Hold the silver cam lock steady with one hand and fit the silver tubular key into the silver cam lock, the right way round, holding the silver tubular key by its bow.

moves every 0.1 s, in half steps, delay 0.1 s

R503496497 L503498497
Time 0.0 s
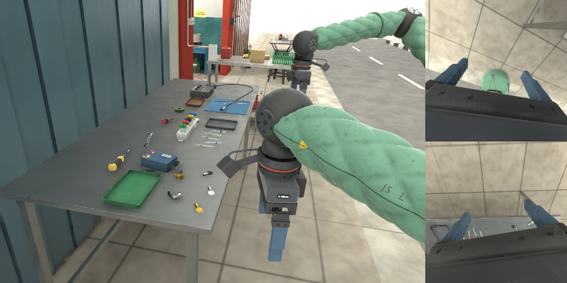C524 R582582527500600500498500400110e698509576 L527591356500600500502500600110e609553260

R502496499
R501496502501500502500
R499496504501500504500
R498496507500500506500
R495496512500500506500
R492498517500500508500e494502500
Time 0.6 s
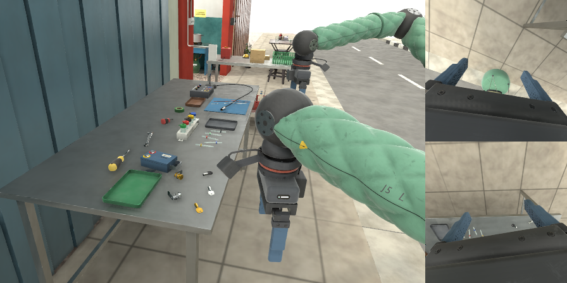C524 R581582528498600500498500400110e699510577 L527591356500600500502500600110e609553260

R489496520501500512500e498502501
R488494524502500514500e501506504
R487496528500500515500e502510506
R484496531500498516500e504514507
R480496534501498518500e505518509
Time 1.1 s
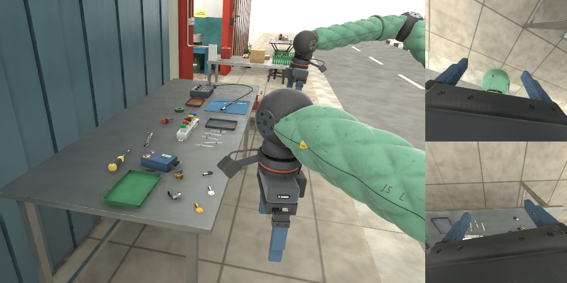C524 R577582535487599500498500400110e703513579 L527591356500600500502500600110e609553260

R479496537501498520500e507520511
R478494539502498522500e509522512 L501496498
R477494544502498524500e512526513
R475492544503498526500e510530514
R475494544503498526500e510532514
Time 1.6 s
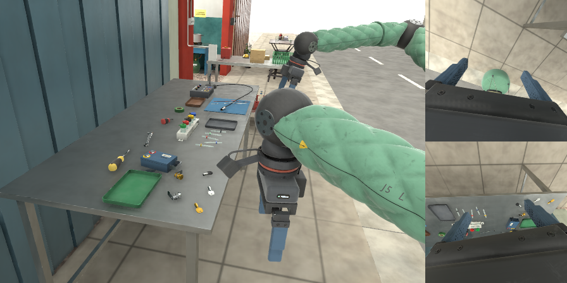C524 R571582546469595500500501400110e709521584 L527591356500600500502500600110e609553260

R473494547504496528500e510534514
R471492547506494529500e510538514
R469492546507494531500e508544514
R470490543507494531500e508546514
R469490544507494533500e508548514
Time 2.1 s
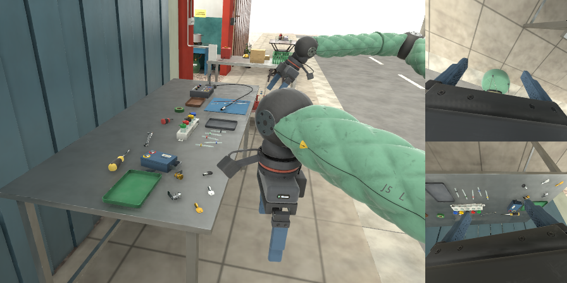C524 R563581558446584502504505400110e716533589 L527591356500600500502500600110e609553260

R469490540509492533500e504550513
R468490534510490535500e501552512
R467488530510490535500e499552511
R467486524511490534500e497558511
R467486515514488536500e489572511
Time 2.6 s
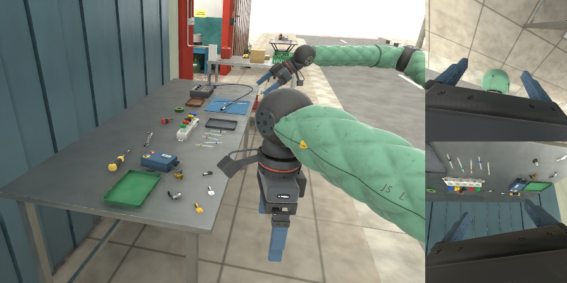C524 R553580569423564502509514401110e720547592 L527591356500600500502500600110e609553260

R467486507514486538500e482588511
R466486497514486538500e476602511
R463484487516486537500e467612509
R459482478517484539500
R460482467519482538500e455616504
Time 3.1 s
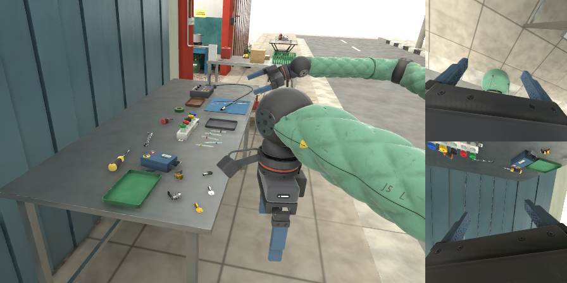C524 R542576570406535498514531406110e718562594 L527591356500600500502500600110e609553260

R463478456519482538500e449608497
R465472441519480538500e444604493
R466472428521478540500e437596488
R466472422521478540500e434588485
R464472423524480541500e431580482
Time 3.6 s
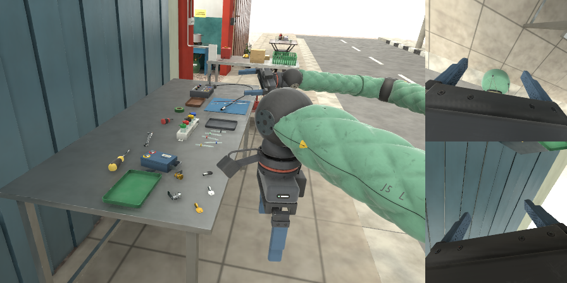C524 R531571558401504483516553417110e708583594 L527591356500600500502500600110e609553260

R461478442526484541500
R457490458530484540500
R455500465533486537500e423542476
R457504456534484534500e420540472
R457516443536482532500e419534470
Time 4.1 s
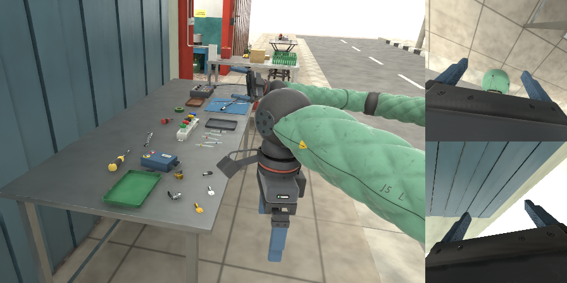C524 R519568544409476465505576436110e692599589 L527591356500600500502500600110e609553260

R459522433539480529500e414526468
R462526423540478526500e414520466
R465534416542476524500e411516462
R465540412545474521500e408510459
R467546411547474518500e407504457
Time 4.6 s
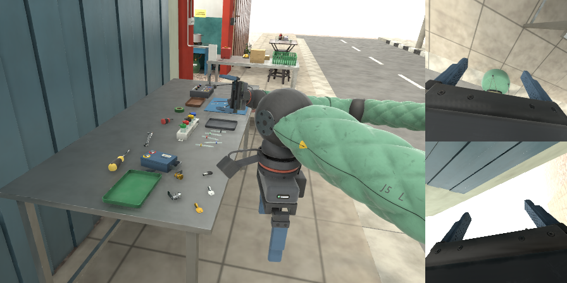C524 R507575526426472439492594467110e672604582 L527591356500600500502500600110e610553260

R469550411548472516500e409498455
R473554416547472512500e413494453
R476556421548472510500
R480560427550472507500
R482560434550472507500
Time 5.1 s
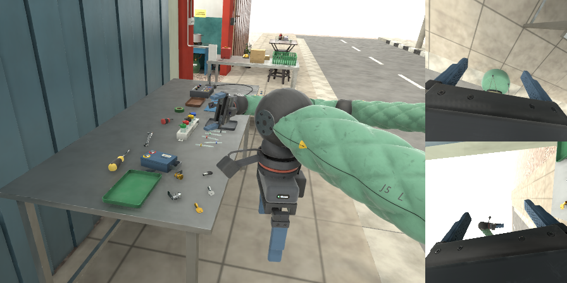C524 R498590504448496415482598506110e652602572 L527591356500600500502500600110e610552260

R485558444551472505500
R486554456550474501500
R487550468549476499500e425470446
R488548478549476499500e426476442
R489542489549478497500
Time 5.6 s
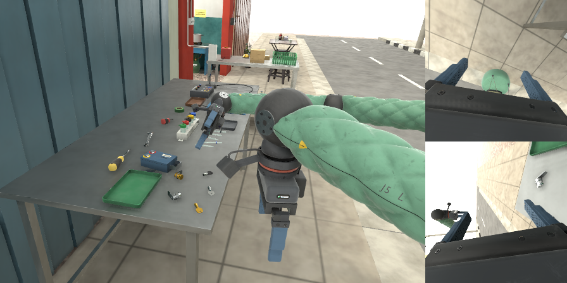C524 R493606491470535411473586543110e636594562 L527591356500600500502500600110e610552260

R489534499548480495500
R492524508548482495500
R492516515548484493500
R492510523545486492500
R493502527543488492500e444466441
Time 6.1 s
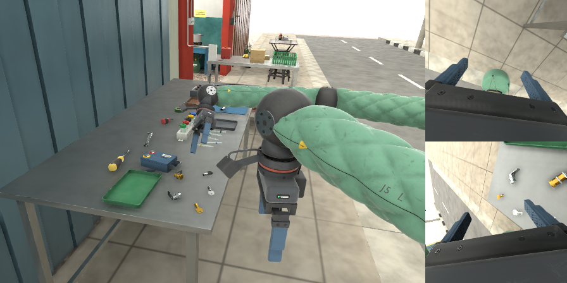C524 R490616492487571430466563570110e623583552 L527591356500600500502500600110e610552260

R494494531542490493500e454468444
R496488530540492493500e452468445
R498484532540492493500
R502482529539490491500
R502478524537490492500
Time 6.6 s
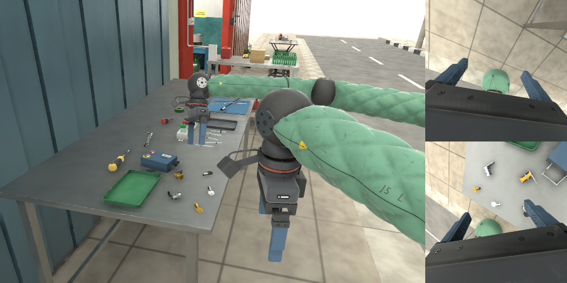C524 R488616500498592460462536585110e615572544 L527591356500600500502500600110e610553260

R506478521535490492500
R505478519531490493500e467486449
R505476517527490493500
R506478515523492494500
R506478513521494494500
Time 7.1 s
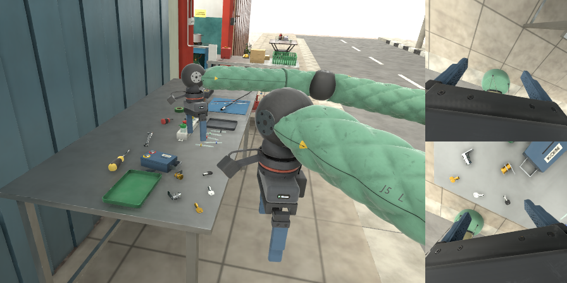C524 R488611507507599489456513589110e610564536 L527591356500600500502500600110e610553260

R506478513519496495500
R505480509515496496500
R504484505512498497500
R505488503508498498500
hold
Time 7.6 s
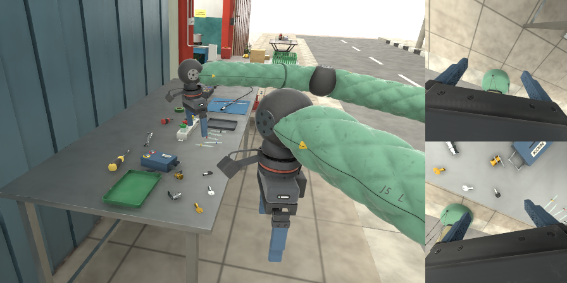C524 R489606510512599505453501588110e608559532 L527591356500600500502500600110e610553260

hold
R502496501
hold
hold
R503496497
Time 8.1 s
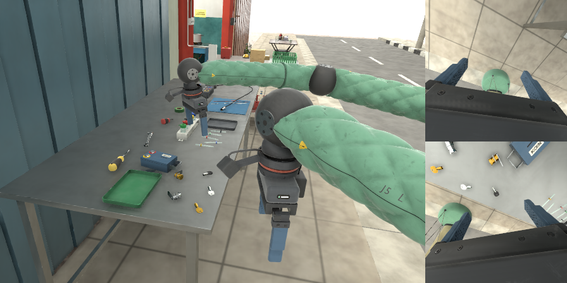C524 R489606510512599506452500588110e608558532 L527591356500600500502500600110e610553260

hold
R505496496
R505494496
hold
R504494499
hold
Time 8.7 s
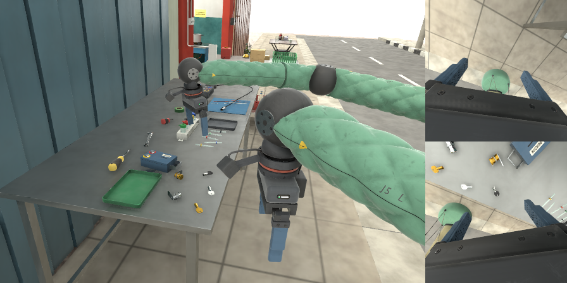C524 R489605510512599506452500588110e608558532 L527591356500600500502500600110e610553260

hold
L498506521501506502460
L492516548503514503460
L486526578503524503460e458516559
Re480518472 L484530594503528503460e452518573
R504496499 L484534606504532505460e448524583
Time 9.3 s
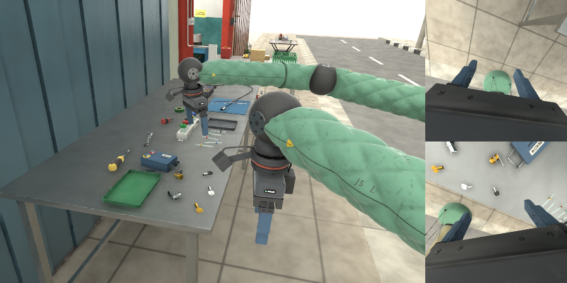C524 R489605510512599507452500588110e608558532 L524595368498600502515499599070e605554266

L481536603504532505500e451532584
L482534607504532505500e452530590
L483536604505530505500e456526591
L481536605506532507500
R503496495 L481534603504532507500
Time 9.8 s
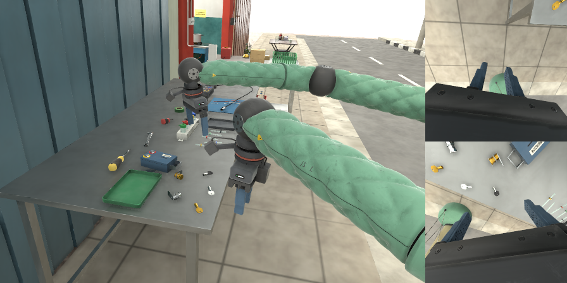C524 R489605510512599506452500588110e608559533 L519606396496600506543497590036e594559286

L481534605504532507500
L481536605505532505500e468536602
L481536605505532505500e473530605
L483534604504532507500
L483534604504532507500
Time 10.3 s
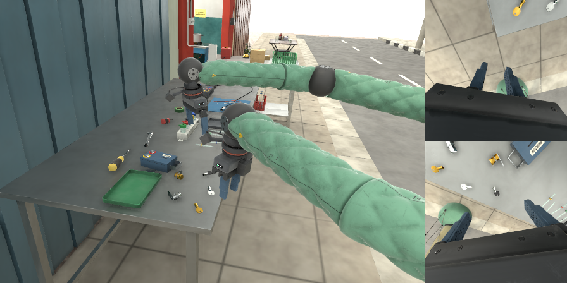C524 R489606510512599506452500588110e608559533 L513617425494599511568496573036e586565309

L481532605506532507500
L481534603505532505500e489538617
R504496499 L482534602504532505500e493532626
L482534607504532507500e499532633
L483538604506530507500e505538631
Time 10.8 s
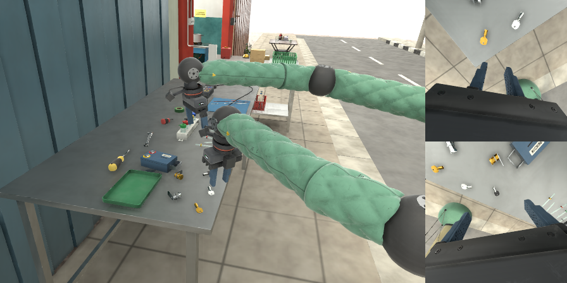C524 R489605510512599506452500588110e608559533 L508626454494599516587497550036e583571336

L481534605506532507500e514538641
L482536600504530507500e522542647
L486546585504524505500e528542640
L493566564503516503500e530550624
L493558535503508503500
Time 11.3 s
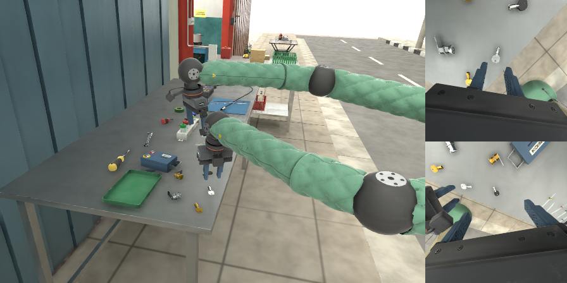C524 R490606510512599506452500588110e608559533 L503639480495598521597499526036e586579367

R503494495 L497544513
L499522498
hold
L503496497
hold
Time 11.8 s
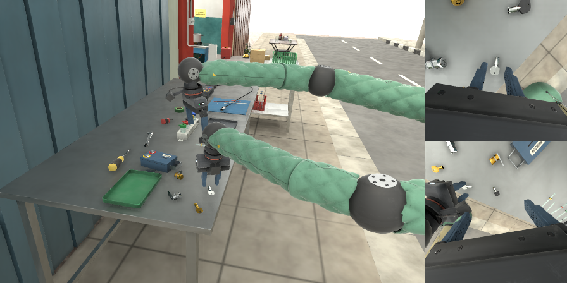C524 R489605510512599507452500588110e608559533 L502648483495597522597500524036e589585374

hold
R501498498 L503500497511500503500
L503504495522498506500
L502506491531498508500
R503494497 L505504495536498509500
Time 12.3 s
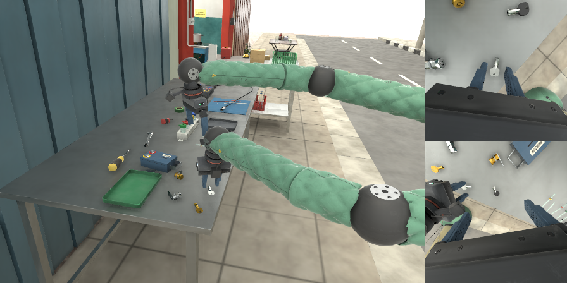C524 R489605510512599506452500588110e608559532 L502649483492594532597500524036e587587368

L505506495536498509500e500554446
L505506495536498509500
L505506495534500509500
L505508495531500508500
L503510495
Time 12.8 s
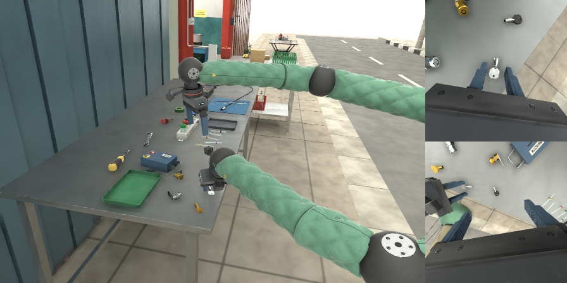C524 R489605510512599506452500588110e608559533 L503651483484579559597501525036e586600348

R504496499 L503514495506498500500
hold
hold
hold
R503496495 L501496498
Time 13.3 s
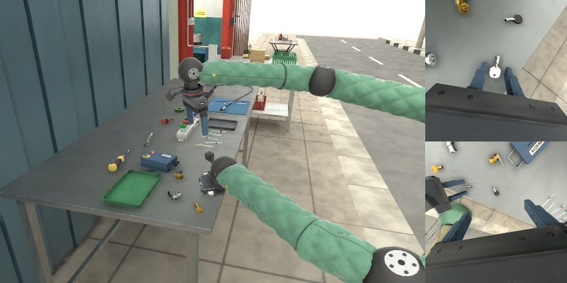C524 R489605510512599506452500588110e608559533 L503654482483576563596500526036e587605344

hold
R500502492500500500460 L501496498501500502464
R495512481500500500460
R490524463500500500460
R484534448500500500460
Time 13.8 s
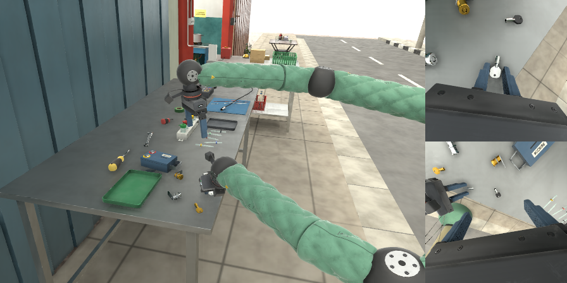C524 R488607508512599506452500588098e607560531 L503654482482576563596500526021e587605344

R479542439500500500460
R478546434502500501474
R477548432 L503486497
R477548432500500500500 L503466497
R477550432 L493452483499490498500e496478507
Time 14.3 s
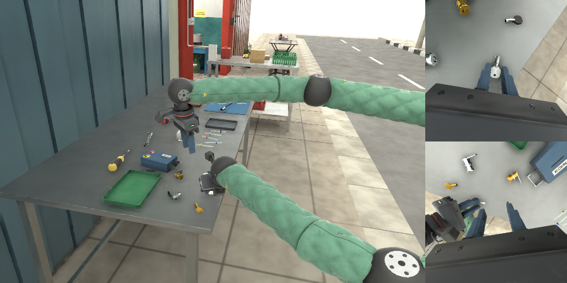C524 R482620492512599507452500588043e600565520 L503653482482576563596500526021e587605344

R478550429 L480456456497474497500e492468488
R480552433 L467470432493460496500e494466477
R480558441 L464484423492454494500e494470479
R483562455 L460488422492452494500
R489560468 L463492427493456496500
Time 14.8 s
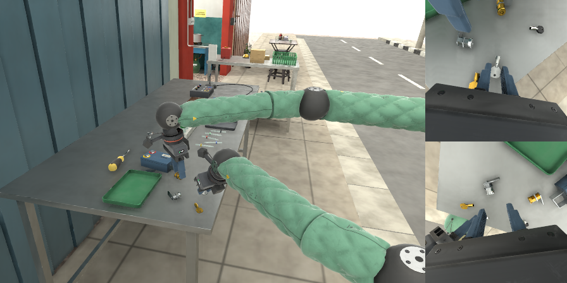C524 R475635475513599507452500588043e593573503 L495645468468579552584498554021e585595335

R492550477 L472494437493462496500
R497536482 L481494453493470498500
R501520489 L490494470496482499500
L496494487
R503496497 L501496496500498500500
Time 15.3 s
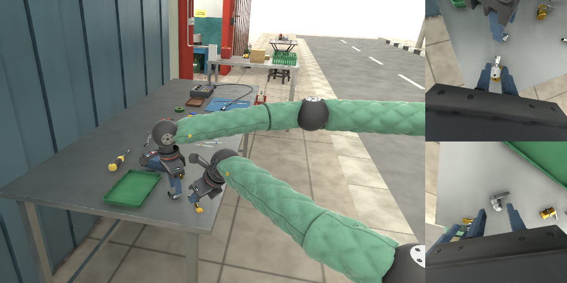C524 R473647471513599507452500588043e591579495 L489645455458583538567500574021e584589330

R505496496
L503496497
hold
R506502498500496500500
R506516500501490502500
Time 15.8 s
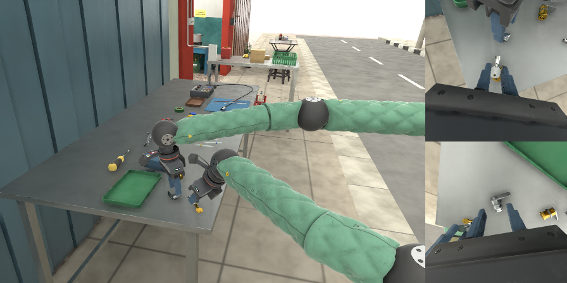C524 R473647470513599507452500588043e591579495 L489645455458583538567500575021e584589330

R507526502501488502500
R507526502500492500500
R506522500502494499500
R506516498
R506508498
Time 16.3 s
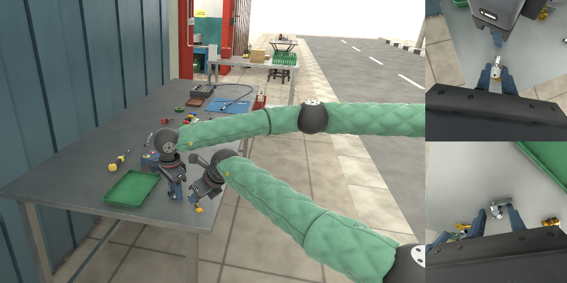C524 R473654471512599508445500584043e591582495 L489645455458583538567500575021e584589330

hold
R504498499
R504496499 L502496499
hold
R506494498500500500460
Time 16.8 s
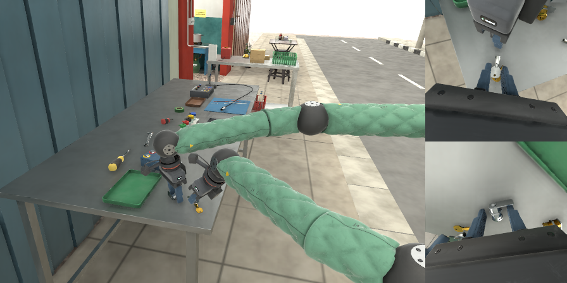C524 R473655471512599508445499584043e591583495 L489645455458583538567500575021e584589330

R505496496500500500460
R503496497500500500461
hold
R506496498
hold
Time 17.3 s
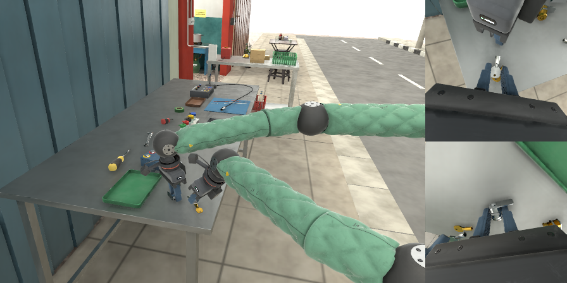C524 R473655471512599508445500584024e591583495 L489645455458583538567500575021e584589330

hold
hold
R504486499
R504466499
R506456498501510502500
R508460498500528500500
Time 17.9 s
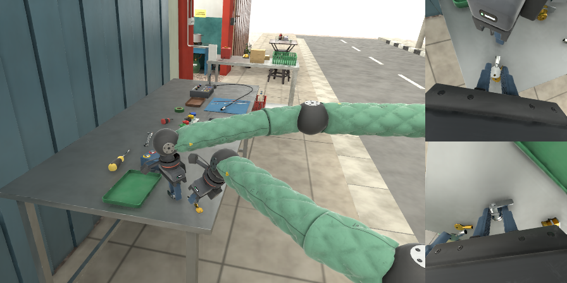C524 R473653471512599508445500584024e591582495 L489645455458583538567500575021e584589330

R508476498500542500500
R505488496500550500500
R503494497500552500500
R505496496500554500500
R507496496500554500500
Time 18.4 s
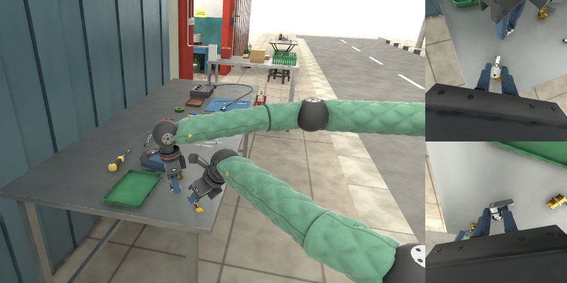C524 R473647471514599503480500598024e591580495 L489645455458583538567500575021e584589330

R506496498500554500500
R505496496500552500500
R505496496500554500500
R506496498500552500500 L500496506503496497500
R504496499500550500500 L492494525506488492500
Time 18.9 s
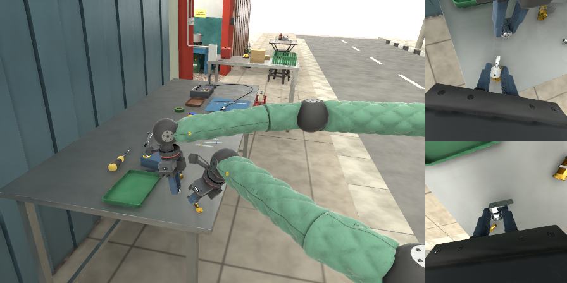C524 R473647471514599496529500596024e591581497 L489645455458583538567500575021e584589330

R503496497500542500500 L484494533506488492500
R503494497501530502500 L478498533e502510574
R505494496501518502500 L478500518502498499500
R505494496500508500500
hold
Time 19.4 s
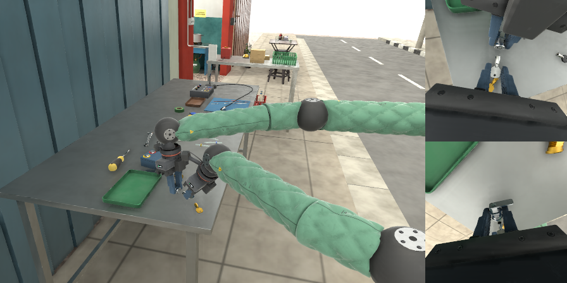C524 R473648471512599492559500581024e592582500 L484645463460583538561494579021e584590341

L503496497
R506494498
hold
hold
R504496499 L504494499
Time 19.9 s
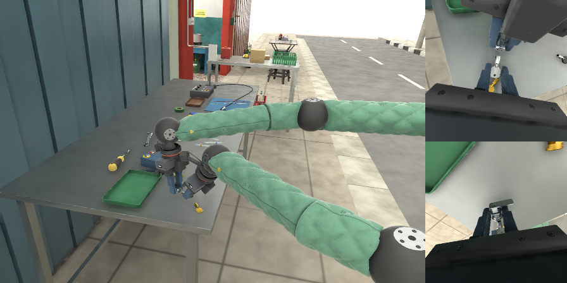C524 R473647471512599491560500580024e592582500 L484645463459583538561494579021e584590341

L505492496
R503494497 L505490496
hold
hold
hold
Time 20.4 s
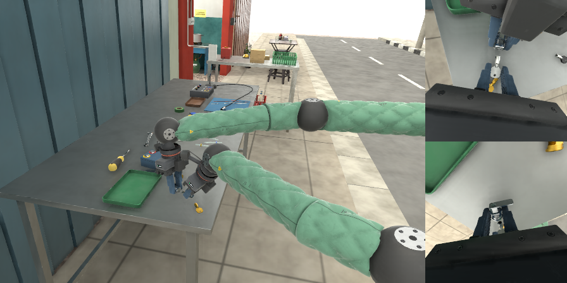C524 R473647470512599491560500580024e592582500 L484644462459583538561494579021e584590340

L494496502
L487496506498498501500
L491496505
hold
hold
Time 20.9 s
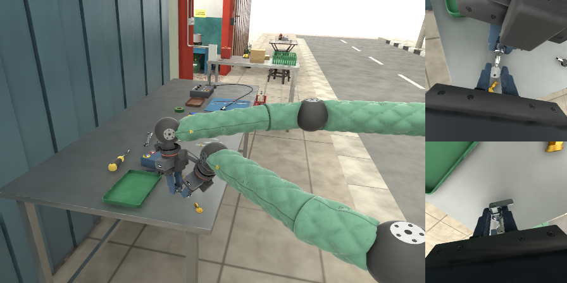C524 R473647471512599491560500580024e592582500 L482645464459583537561495579021e584589344

hold
hold
L501496502499500502500
L499496504
L501494504497500503500
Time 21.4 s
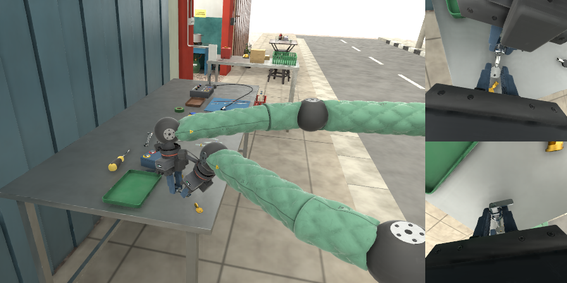C524 R473647471512599492560500580024e592582500 L482645464459583537561495579021e584589344

L501494502
L497496503
L495498504
L495496505
L495496505
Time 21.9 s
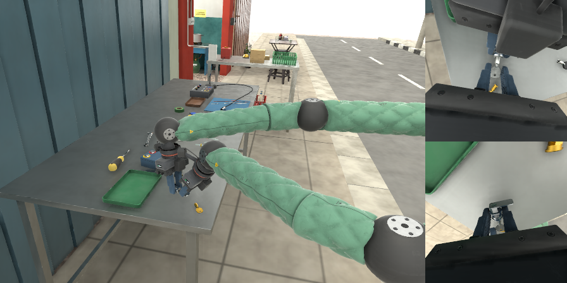C524 R473647471512599492560500580024e592582500 L480644465458583535561497579021e584589347

L493496504
L493496504
R506494498500500500500 L505496496500500500500
hold
hold
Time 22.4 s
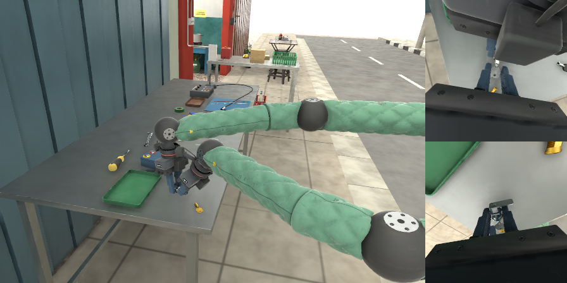C524 R473647471512599492560500580024e592582500 L479644466458584535561497579021e585589349

R506494498
hold
L501496498
hold
L499496498
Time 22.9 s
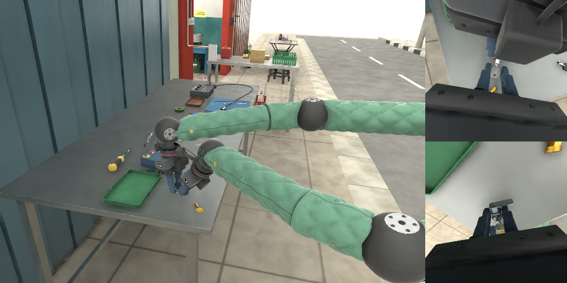C524 R473647471512599492560500580024e592582500 L479644466458584535561497579021e585589348

L498496501
L495496504
L493496506
R506494498500500500500 L505496496500500500500
L505494495501500502500
